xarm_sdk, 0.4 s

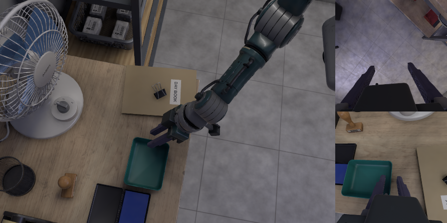R 423 -180 43, 46 -25 -85, -70 -69 -17, 27. L 305 298 244, 0 0 -100, 0 -100 0, 80. Camera 582 27 897, -25 -27 -93, -82 57 6
right.set_servo_cartesian([423.2, -180.4, 42.7, -168.6, -29.7, -51.0])
right.set_gripper_position(286)
left.set_servo_cartesian([305.2, 297.5, 244.4, 180.0, 0.0, 0.0])
left.set_gripper_position(850)

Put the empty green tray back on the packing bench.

right.set_servo_cartesian([399.7, -173.4, 108.3, -168.6, -29.7, -50.9])
right.set_gripper_position(509)
left.set_servo_cartesian([305.3, 297.5, 244.5, 180.0, 0.0, 0.0])
